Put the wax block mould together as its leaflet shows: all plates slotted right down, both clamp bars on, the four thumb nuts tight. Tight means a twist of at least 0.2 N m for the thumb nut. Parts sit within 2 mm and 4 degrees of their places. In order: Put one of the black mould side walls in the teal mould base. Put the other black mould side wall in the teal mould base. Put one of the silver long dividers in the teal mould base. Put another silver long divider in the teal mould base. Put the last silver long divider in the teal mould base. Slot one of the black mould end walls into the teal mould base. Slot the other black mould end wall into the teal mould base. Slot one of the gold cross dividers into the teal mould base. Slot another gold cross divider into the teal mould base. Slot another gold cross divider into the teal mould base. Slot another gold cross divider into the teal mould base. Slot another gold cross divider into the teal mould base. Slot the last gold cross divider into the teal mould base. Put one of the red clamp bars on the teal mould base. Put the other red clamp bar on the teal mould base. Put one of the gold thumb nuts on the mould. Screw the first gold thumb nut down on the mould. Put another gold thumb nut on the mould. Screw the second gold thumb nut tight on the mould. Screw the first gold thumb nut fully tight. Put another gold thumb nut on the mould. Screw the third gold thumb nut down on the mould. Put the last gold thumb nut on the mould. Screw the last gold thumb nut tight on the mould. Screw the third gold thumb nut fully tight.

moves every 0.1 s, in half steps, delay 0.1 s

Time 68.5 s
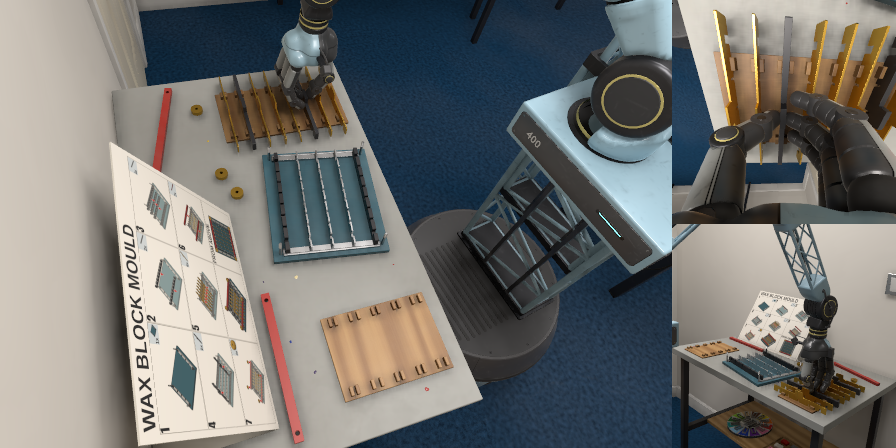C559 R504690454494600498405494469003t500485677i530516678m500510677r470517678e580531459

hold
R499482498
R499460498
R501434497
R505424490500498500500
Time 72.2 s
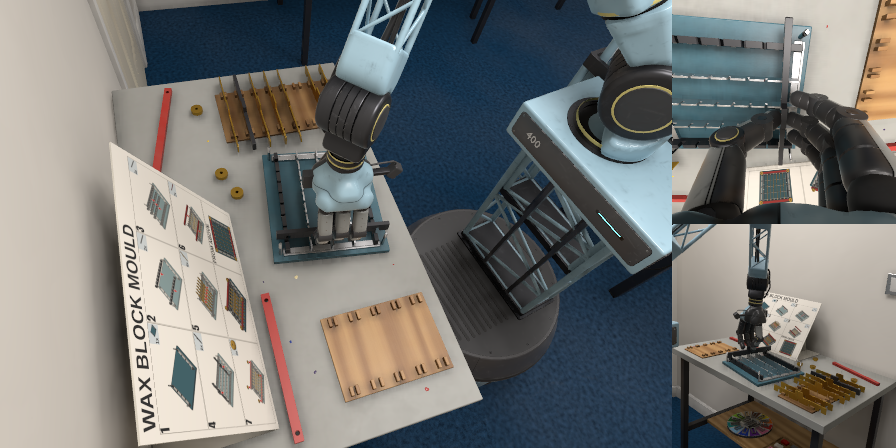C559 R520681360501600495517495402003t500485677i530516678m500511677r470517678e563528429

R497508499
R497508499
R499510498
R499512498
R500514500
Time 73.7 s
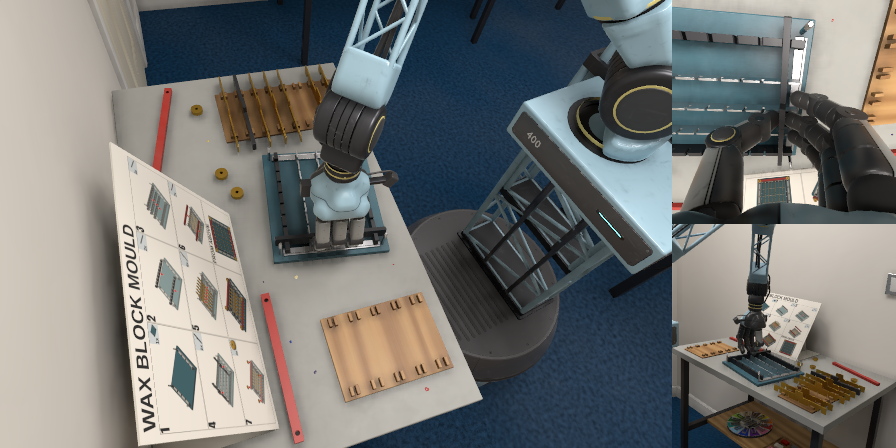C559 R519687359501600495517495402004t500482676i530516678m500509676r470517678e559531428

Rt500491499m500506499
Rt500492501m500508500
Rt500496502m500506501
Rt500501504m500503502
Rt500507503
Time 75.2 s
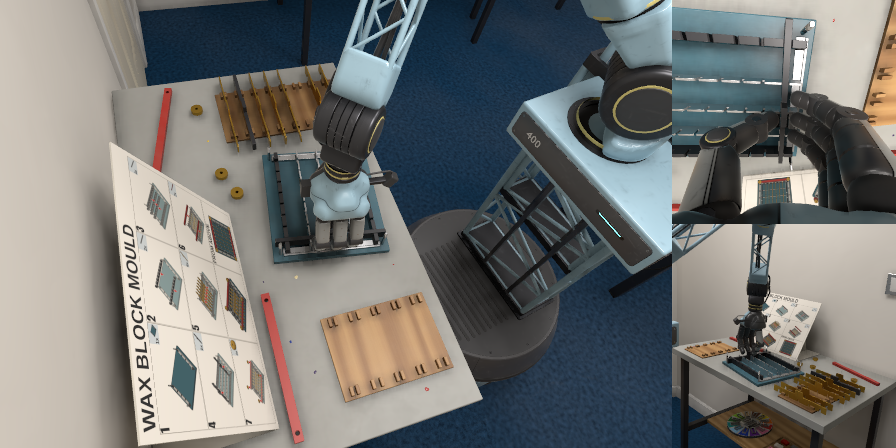C559 R519687359501600495517495402015t500480674i530516678m500518677r470517678e559531428

R484460527500512500500
R470468548500526500500t500501500
R460484567500534500500
R453494578500538500500e517502537
R450500583500540500500
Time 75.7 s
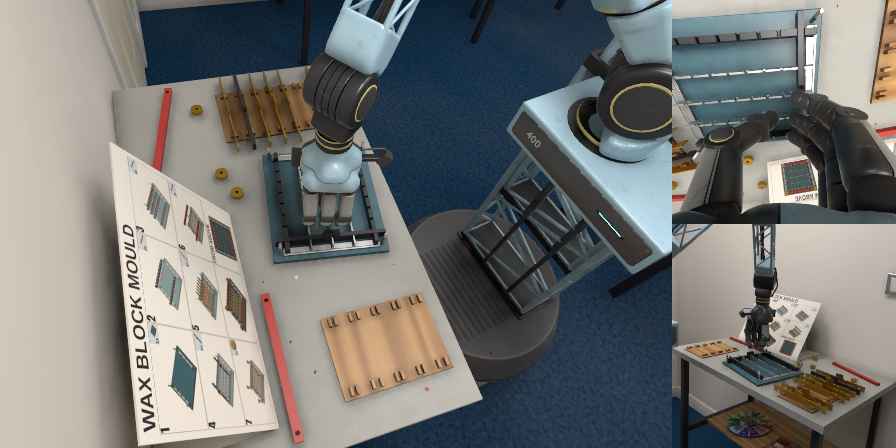C559 R514679369500600495501495400013t500481676i530516678m500517678r470517678e566526433

R450500583500542500500
R450500581500542500500
R450500581500540500500
R450502583503540501500e504510524
R450500583503540501500e501510523
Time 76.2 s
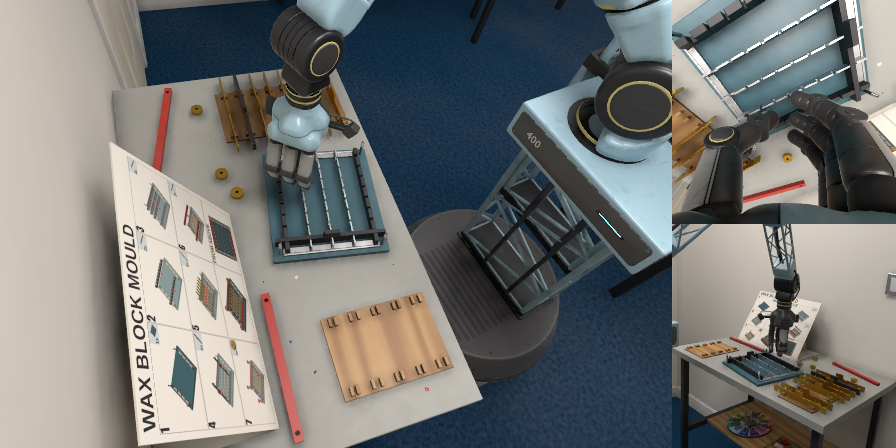C559 R500679391498600495463494407013t500481676i530516678m500517678r470517678e569528441

R450500583500540500500
R448500583500540500500
R450500583503542501500
R450500581503542501500
R450500581501540502500e494520519
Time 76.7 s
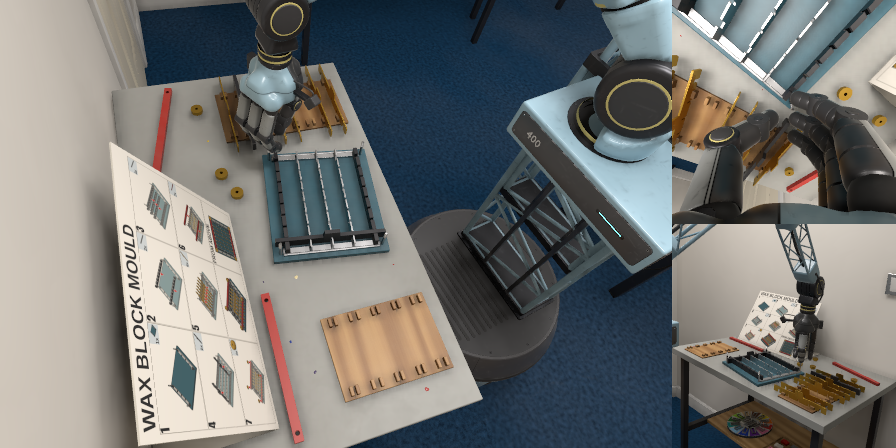C559 R487679414497600496431495428013t500481676i530516678m500517678r470517678e569531447

R450500583501540502500e493524522
R450500583501540502500
R452500576502538499500
R461506564502534499500
R471512546501526502500
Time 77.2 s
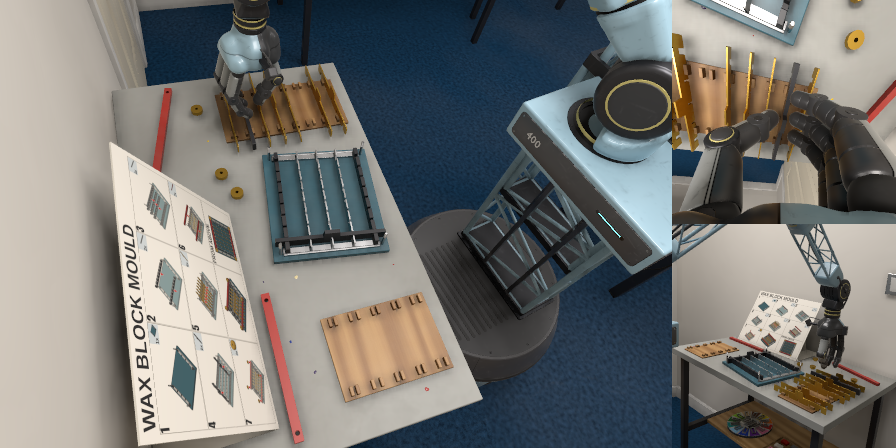C559 R474679436496600498409495458013t500481676i530516678m500517678r470517678e566537452

R484518527501514502500
R491520511
R498516505
R501510502
R500506500
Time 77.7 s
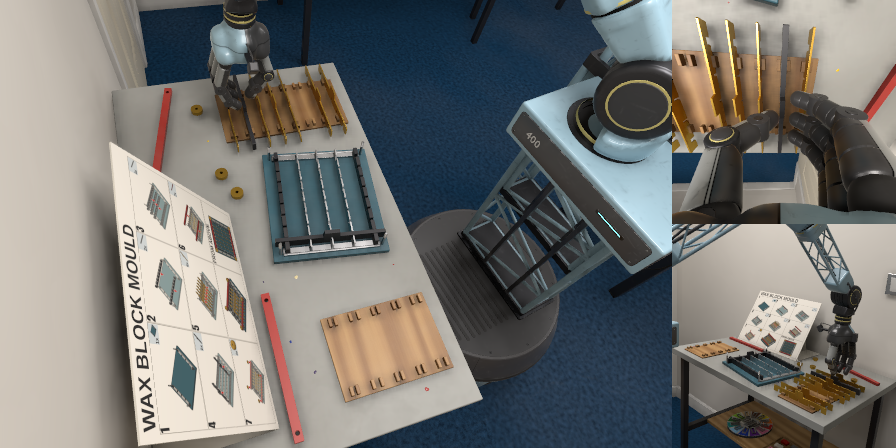C559 R469683443495600498405495469013t500481676i530516678m500517678r470517678e563542453

R499504498
hold
hold
hold
R500502500
R500512500
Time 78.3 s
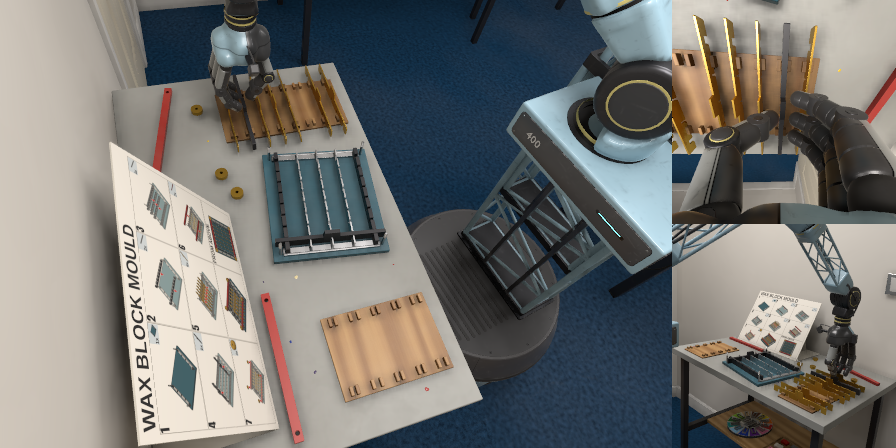C559 R469684443495600499405495469013t500481676i530516678m500517678r470517678e562542453

R502522499
R502524499
R501520502
R501514502e496510506
R500510500e498508505
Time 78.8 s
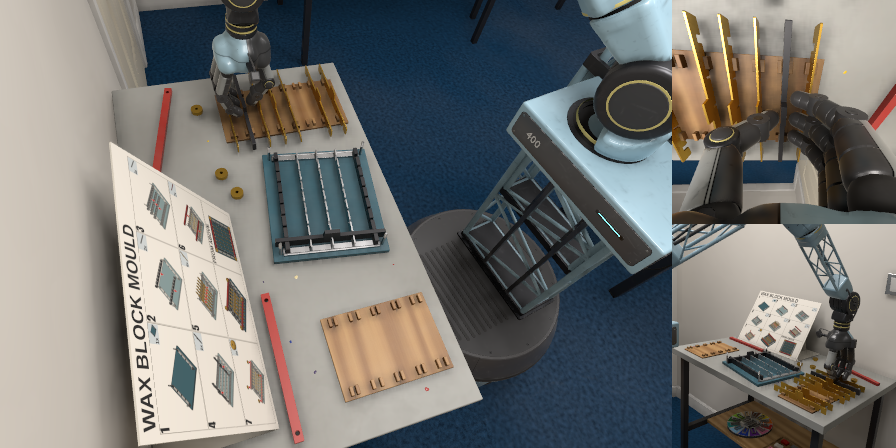C559 R469689443495600499405495469013t500481676i530516678m500517678r470517678e560544453

Re499504503
R500502500
R500502500
hold
hold
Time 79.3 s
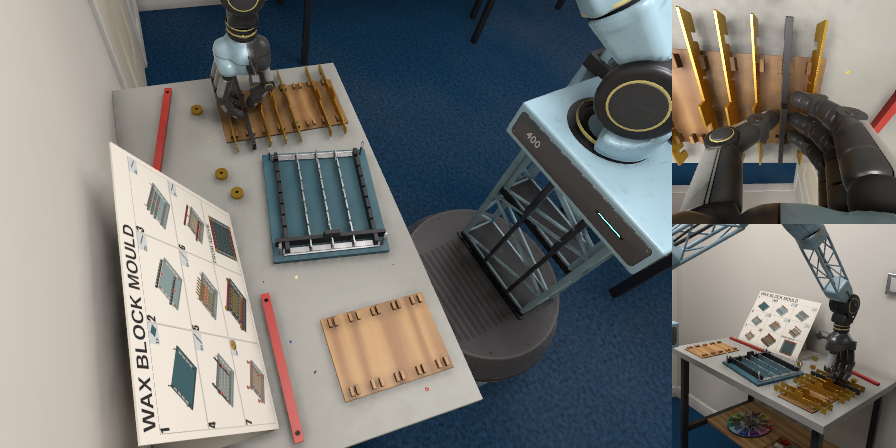C559 R469690443495600499405495469013t500481676i530516678m500517678r470517678e560546454

Rt500504500m500494500
Rm500490497
Rm500489497
Rt500503500m500489496
Rt500505499m500488495
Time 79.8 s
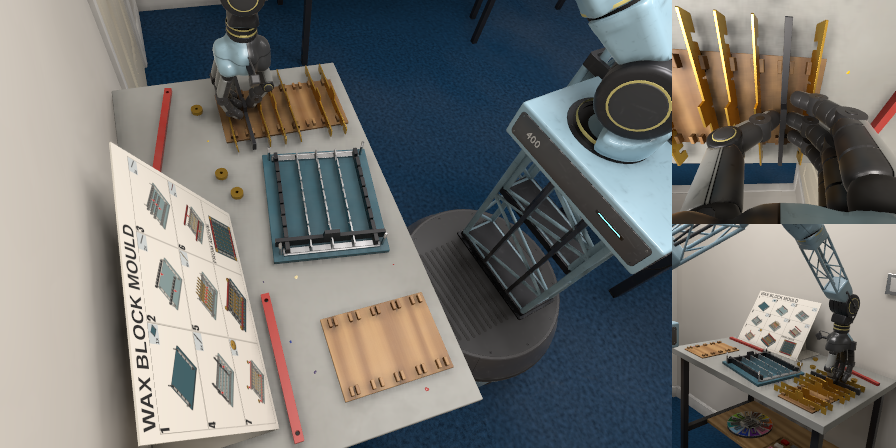C559 R469690443495600499405495469005t500483676i530516678m500511677r470517678e560546454

Rt500507499m500488494
Rt500509498m500487494
Rt500511497
Rt500512495
hold
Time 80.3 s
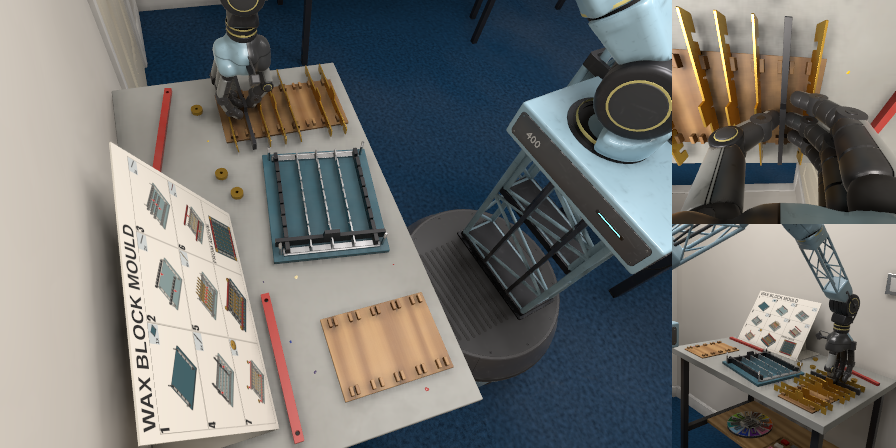C559 R469690443495600499405495469003t500484677i530516678m500510677r470517678e560546454

hold
hold
R500480500
R502458499
R503434497
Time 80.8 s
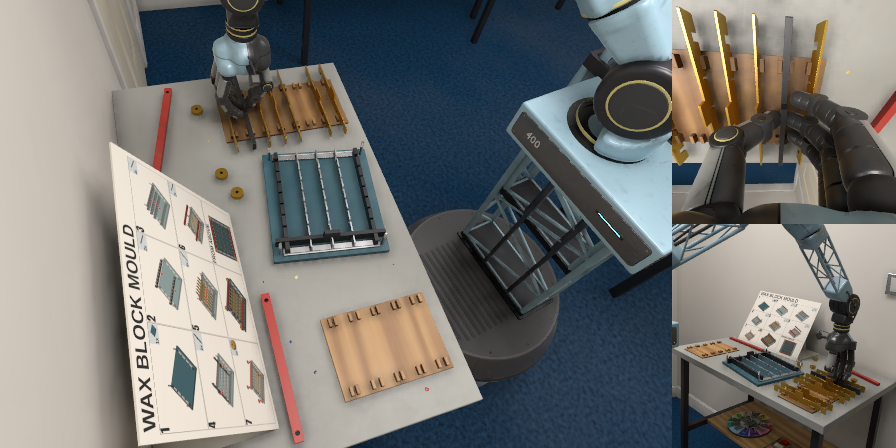C559 R469689443495600499405495469003t500485676i530516678m500511677r470517678e560545454

R508426493500496500500
R524442479500478500500
R543468466500456500500e536472511
R557488455499444498500e534480518
R561496449499440498500e531482517
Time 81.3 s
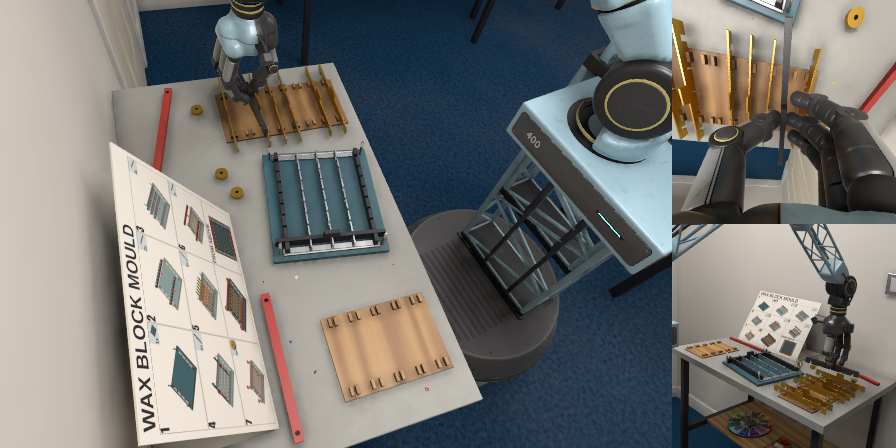C559 R474674439495600498411494454003t500485676i530516678m500511677r470517678e569535453

R564498446500438500500e530484513
R566498446500438500500
R567500448499438498500
R565500448499438498500
R564500446497438499500
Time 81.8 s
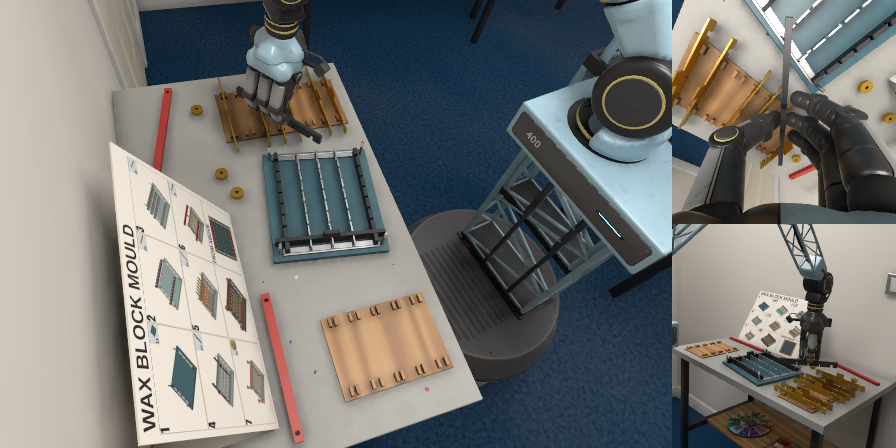C559 R492674425497600496450495413003t500485676i530516678m500511677r470517678e577530455

R564498446497438499500e520496516
R561500449499440498500e516500516
R556504453499444498500e511502513
R543514464499458498500e501506510
R528524478499474498500
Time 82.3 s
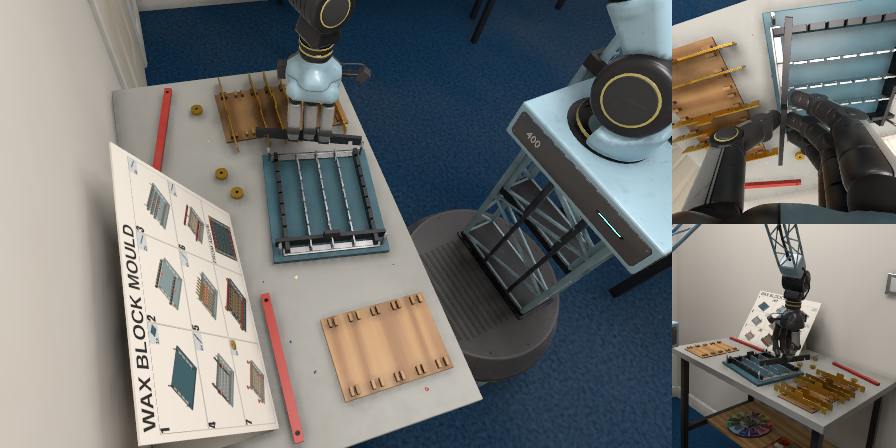C559 R508674411500600495505495400003t500485676i530516678m500511677r470517678e582528458

R513528489
R504524494498498501500
R501516497
R500510500500500500500
R500506500
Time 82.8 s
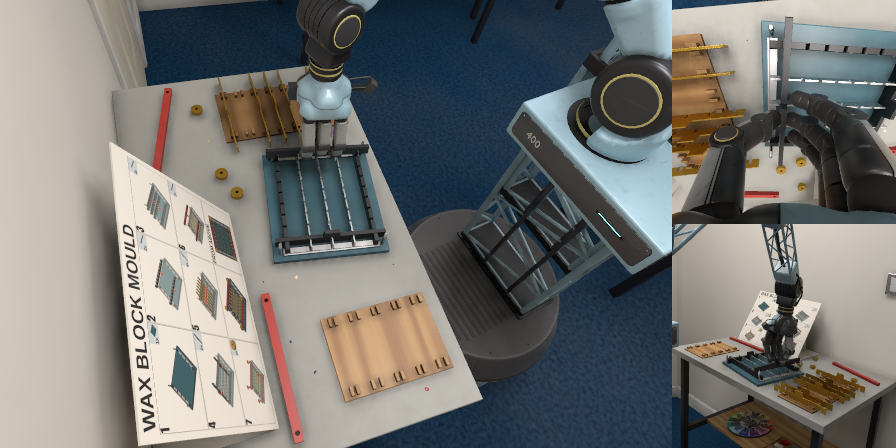C559 R512681407500600494517495402003t500485676i530516678m500511677r470517678e579531459

R500504500
hold
hold
hold
R500502500
R501506502
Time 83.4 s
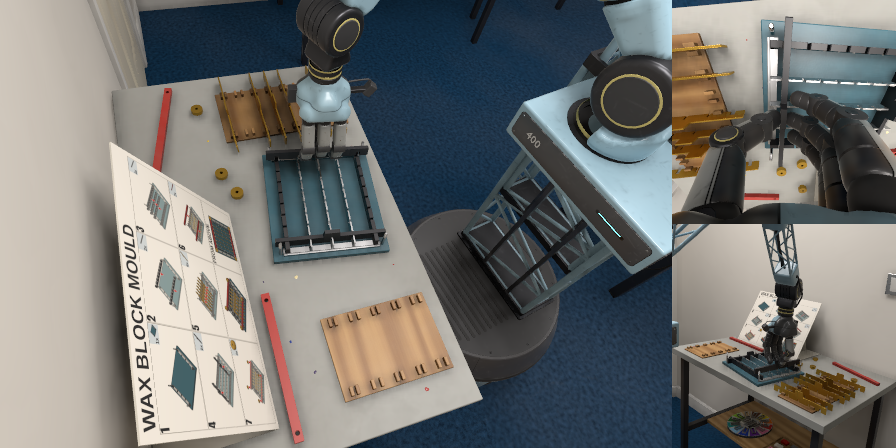C559 R512682407500600495517495402003t500485676i530516678m500511677r470517678e579531459

R500512500
R502514499
R500514500
R500514500
R500512500
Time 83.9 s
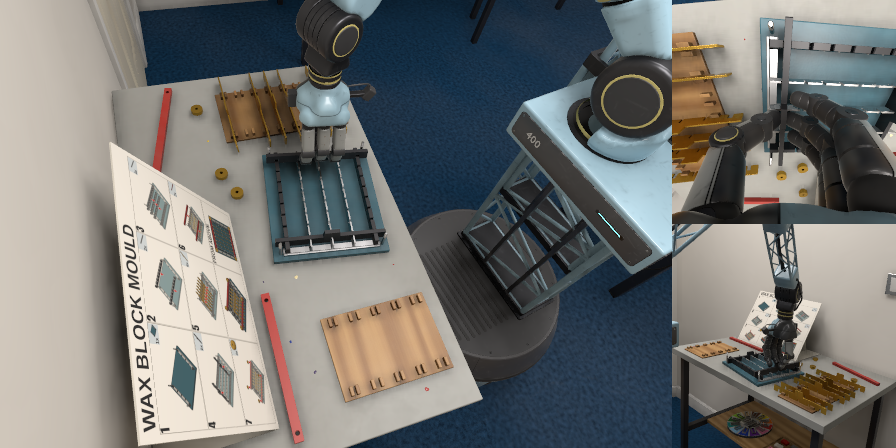C559 R512685407500600495517495402003t500485676i530516678m500511677r470517678e577533459

R501512497
hold
Rt500499500m500493497
Rm500489495
Rm500487494
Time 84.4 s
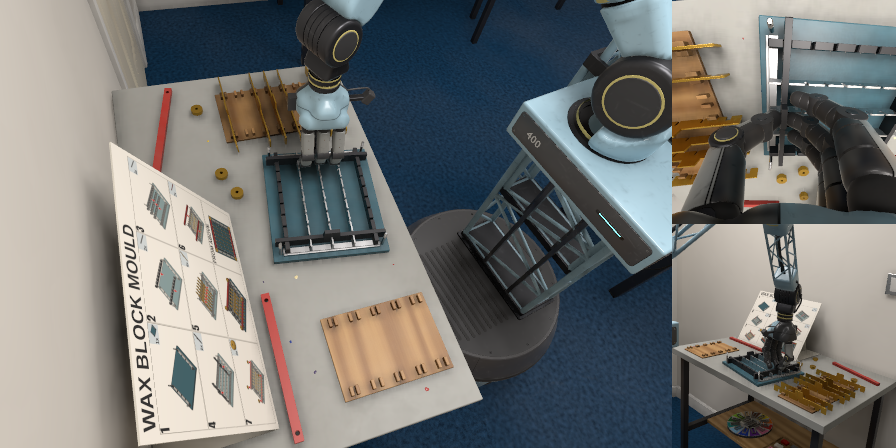C559 R512687407500600495517495402003t500485676i530516678m500512677r470517678e575533458

Rt500492500m500500498
Rt500490499m500506499
Rt500490498
Rt500488500m500508501
Rt500494501m500504502
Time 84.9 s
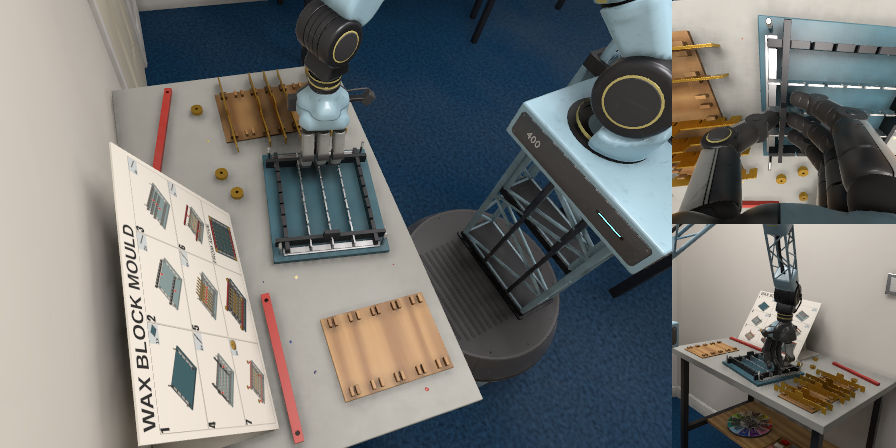C559 R512687407500600495517495402014t500478675i530516678m500515676r470517678e575534458

Rt500502502
R500500500t500506501
Rt500506500
Rt500504500
Rt500505500
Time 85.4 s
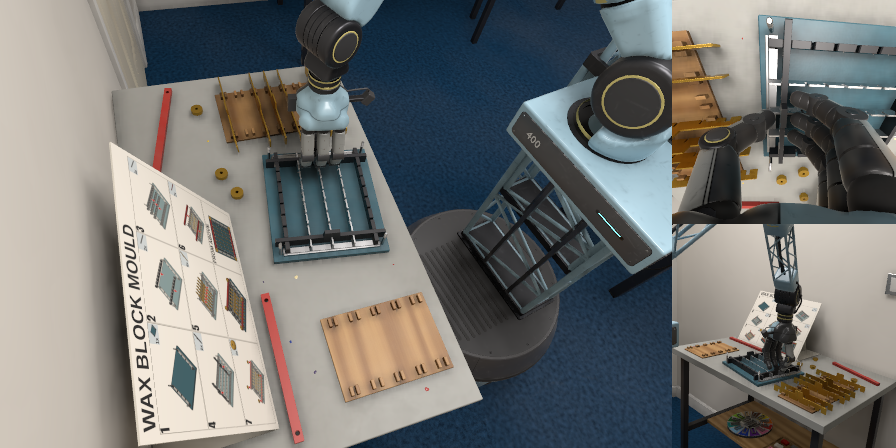C559 R512687407500600495517495402019t500477676i530516678m500519678r470517678e575534458

Rt500506500
Rt500506500
hold
R500498500t500500499i500498500m500499500r500499500
R498482501t500500499m500496500r500497500
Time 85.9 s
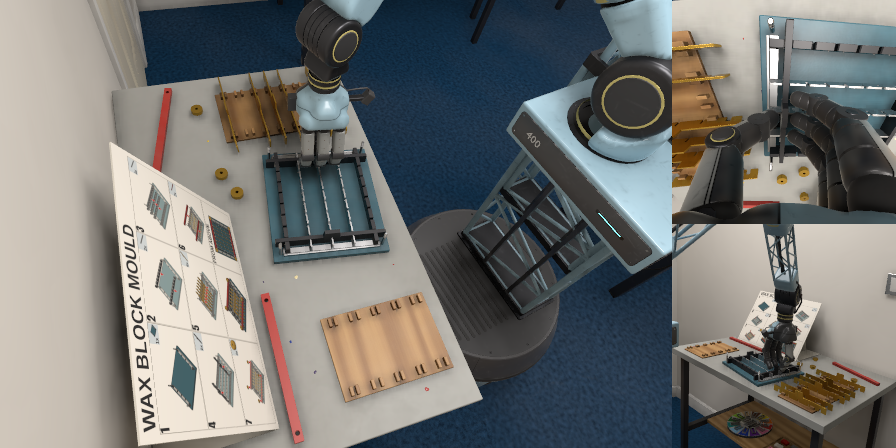C559 R512687408500600495517495402015t500481677i530516678m500519678r470517678e575534458

R494464502500502500500i500498500e519488506
R479458513500518500500t500501500i500499500m500501500r500501500
R460466526500534500500t500504499i500498500m500501500r500500499
R440482535500548500500t500501500i500499500m500499500r500499500
R430494543499556498500m500499500r500500501
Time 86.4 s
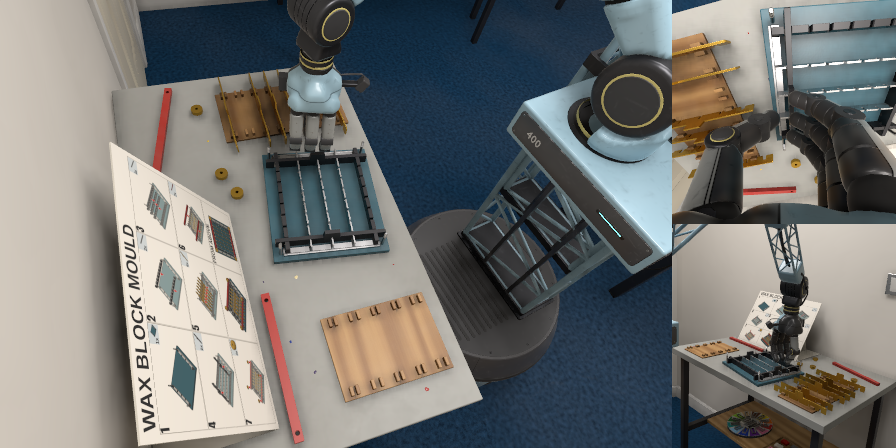C559 R506679411499600495500495400011t500483675i530514678m500517678r470515677e579531458

R425500547500560500500t500504499i500498499m500498500r500498500
R425500547500560500500t500500501i500501500m500499500r500499500e474516492
R427500546503560501500t500500501i500501500m500501500e472518493
R426500549503558501500m500499500e470518487
R425500547501558502500e469518483
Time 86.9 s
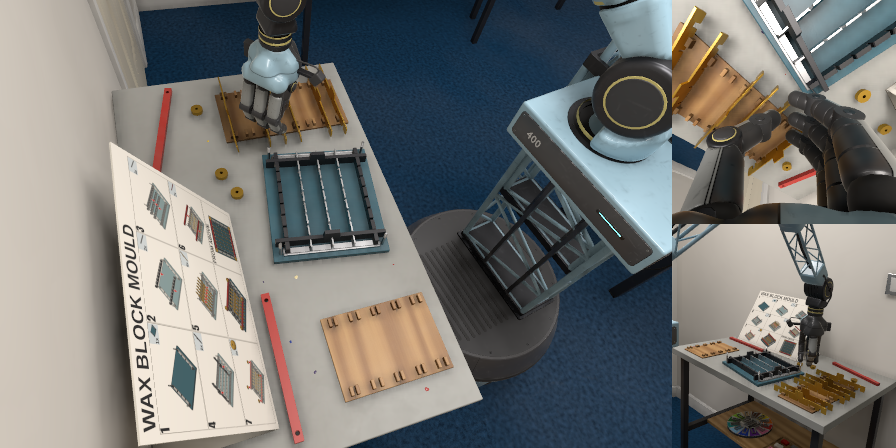C559 R486679424498600496447495416009t500484676i530514678m500516678r470514678e572535456

R426500544501560502500e467520484
R427500546503560501500
R429502546502558499500
R439504538501550502500
R455510528501540502500
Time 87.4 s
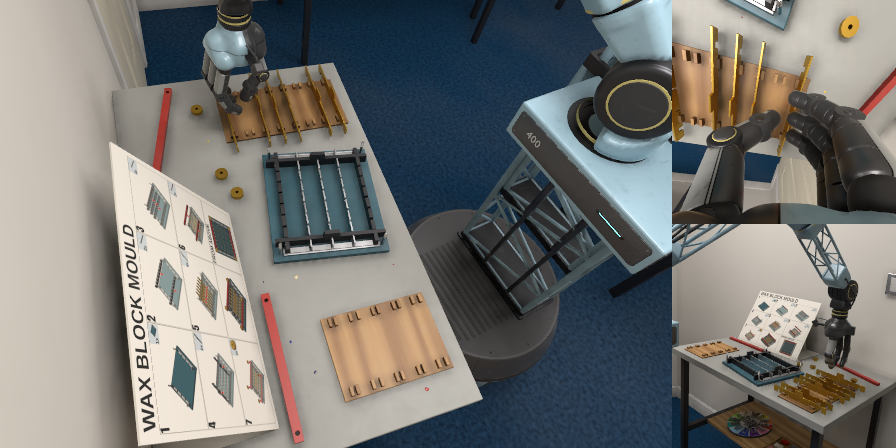C559 R466679437496600498411496456008t500483676i530514678m500515678r470514678e563541452

R472514518503524501500
R484518508
R495518504
R499512503
R500506500
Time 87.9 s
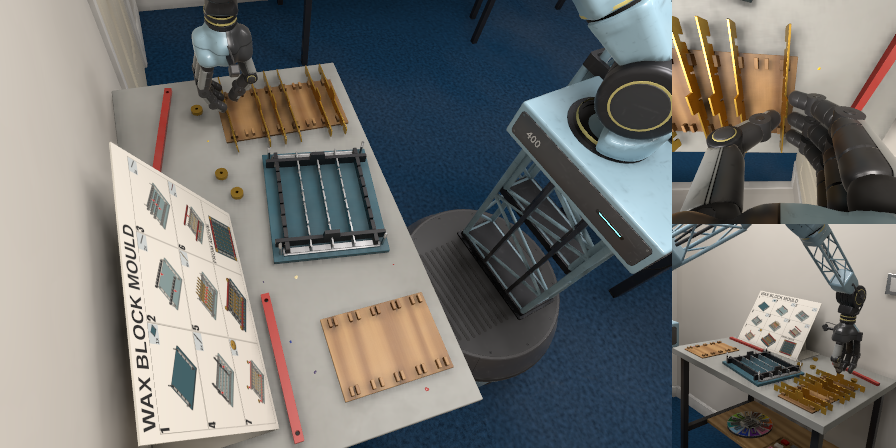C559 R461683440496600499405496469008t500483676i530514678m500515678r470514678e557546450

hold
hold
R499500498
hold
hold
R497512499
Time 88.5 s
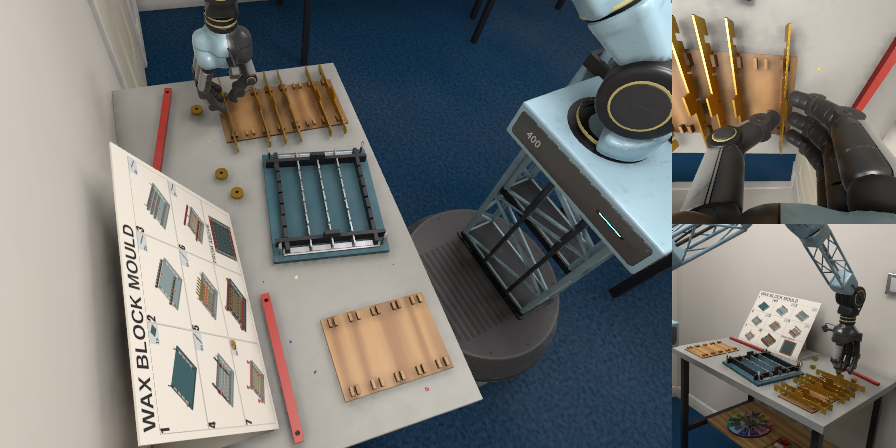C559 R461684440495600499405495469008t500483676i530514678m500515678r470514678e557546450

R495522498500502500500
R497526497
R499522498
R500516500
R500510500e499510509
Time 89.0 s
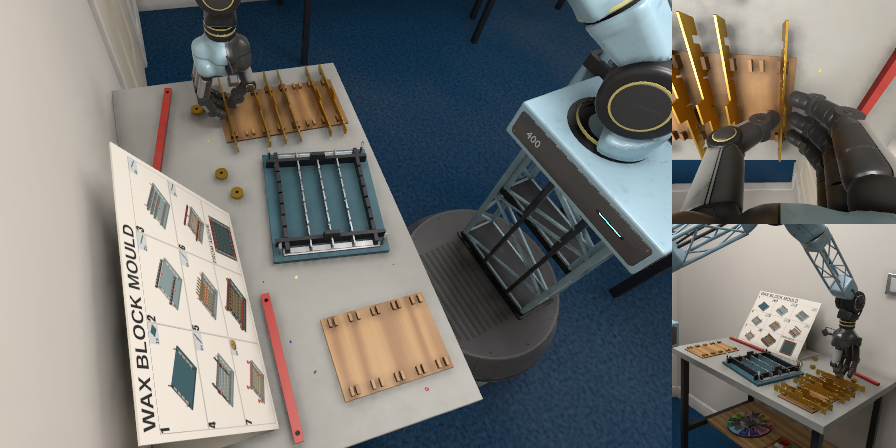C559 R460689440496600499405496470008t500483676i530514678m500515678r470514678e554549450

R500504500e501506510
R501502502e501502504
hold
hold
hold
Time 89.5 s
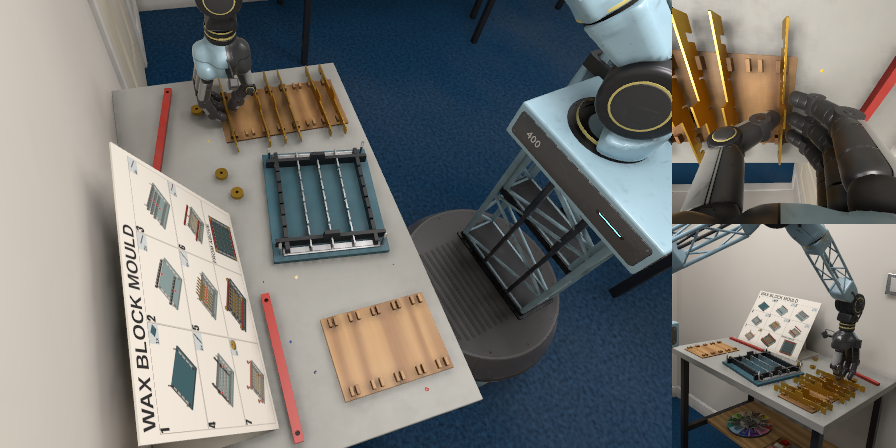C559 R460690440495600499405495470008t500483676i530514678m500515678r470514678e554551451

hold
Rt500504499m500491497
hold
Rt500503500m500493498
Rt500503500m500495499
Rt500505500m500493498
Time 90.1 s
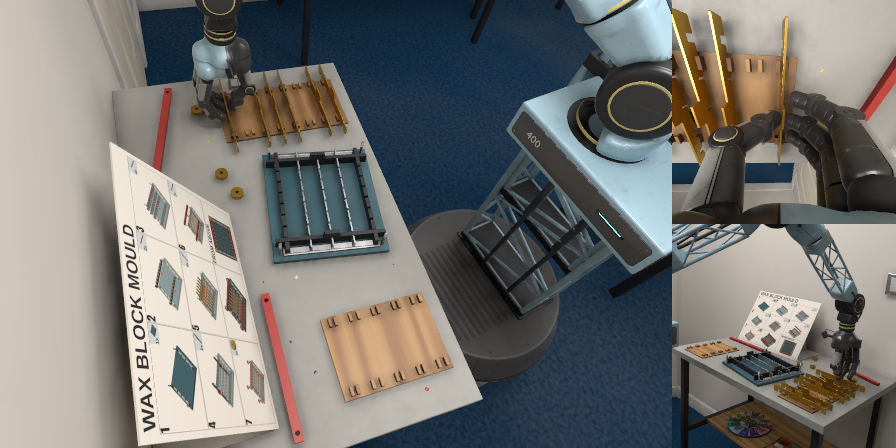C559 R460690440495600499405495470000t500485676i530514678m500509676r470514678e554551451

Rt500507499m500491497
Rt500508498m500489496
Rt500509497m500488494
Rt500509495
hold
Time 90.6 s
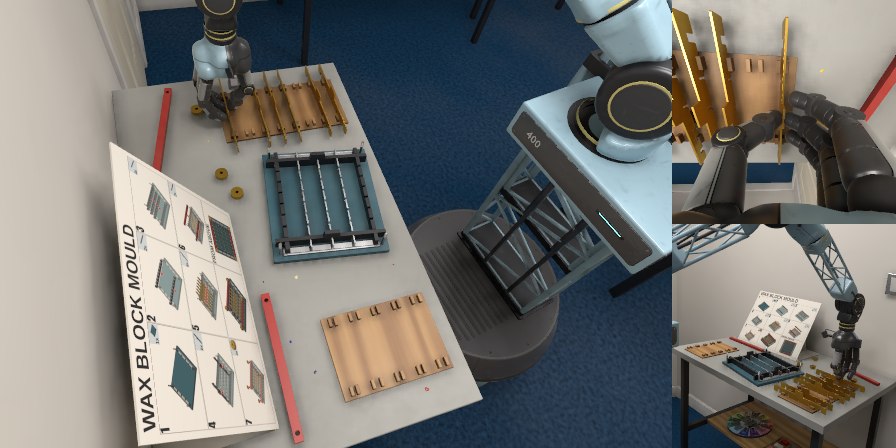C559 R460690440495600499405495470000t500487677i530514678m500508677r470514678e554550451

hold
hold
R500480500
R501458497
R503434497
R508424491500496500500
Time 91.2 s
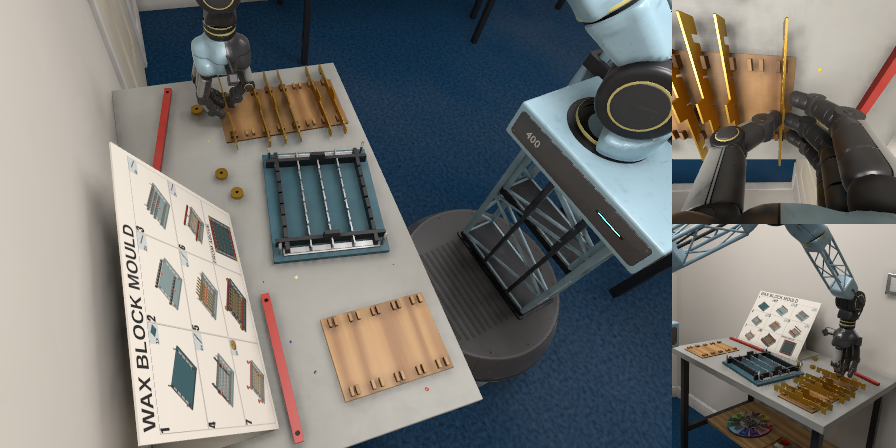C559 R460686440495600499405495470000t500487676i530514678m500508676r470514678e556548451

R523440473500484500500
R540468450500470500500
R552490436499462498500e525472500
R556496430499460498500e523476500
R560498429499460498500
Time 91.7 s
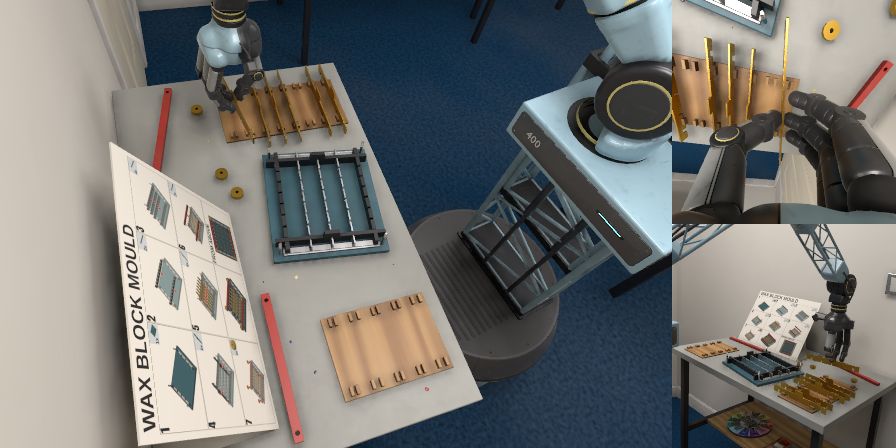C559 R467674430495600499412495452000t500487676i530514678m500508676r470514678e563537448

R561498426498458501500
R559498427498458501500
R560498429499460498500
R559500427499460498500e510486492
R559500427499458498500e511488494
